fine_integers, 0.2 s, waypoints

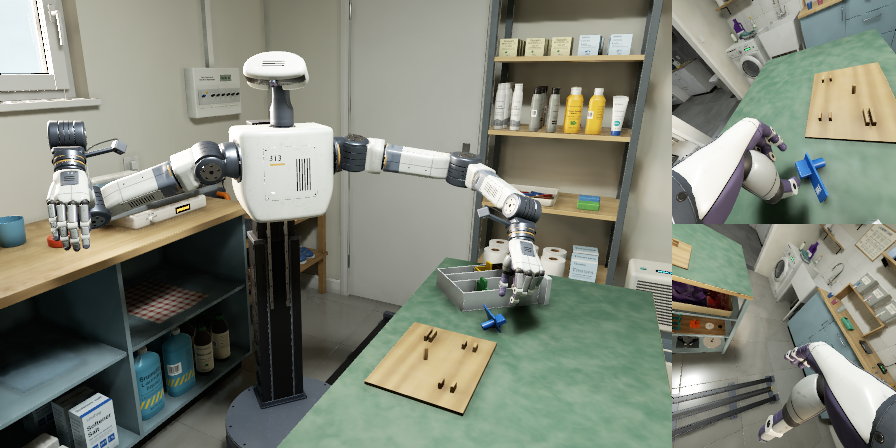R 377 -528 270, 0 0 -100, 100 0 0, 96, tips 15 -12 123, 21 106 124, 4 106 125, -13 107 122, -28 104 102. L 645 376 87, -6 -23 -97, -96 30 -1, 28, tips 15 -17 124, 15 -76 126, 6 -43 74, -10 -40 66, -21 -39 59. Base. Camera 1493 -397 600, -89 35 -30, 37 93 0
37744,-52825,27031,-22209,-22216,-14,9600,1494,-1205,12306,2112,10565,12424,395,10633,12532,-1255,10669,12163,-2815,10436,10223,64539,37598,8656,17471,-23729,2287,2754,1511,-1721,12432,1526,-7601,12550,644,-4349,7405,-981,-4049,6615,-2114,-3939,5940,0,0,0

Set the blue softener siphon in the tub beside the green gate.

37750,-52825,27046,-22213,-22216,-17,9600,1492,-1200,12307,2113,10562,12425,393,10631,12533,-1256,10666,12164,-2816,10434,10224,65233,39905,8856,15893,-21701,4242,2755,1539,-1773,12430,1529,-7607,12548,644,-4343,7408,-992,-4074,6525,-2174,-3943,5892,45,-58,2
